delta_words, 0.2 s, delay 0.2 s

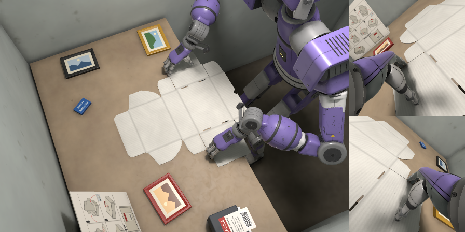R 23 1271 875, 7 100 3, -91 8 -40, 96, tips 15 -12 123, 21 106 124, 4 104 126, -13 107 122. L 191 1271 494, 8 100 3, 91 -8 40, 96, tips 15 12 123, 21 -106 124, 4 -105 126, -13 -107 122. Base. Camera 2092, 0 90 44, 100 0 0

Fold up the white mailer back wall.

R left 23 up 32 away 9 tipnear 3 ccw 10 tipleft 1t500500500i500500500m500502500r500500500 L right 1 up 29 away 17 tipnear 4 cw 13 tipleft 3t500500500i500500500m500499499 B500500500
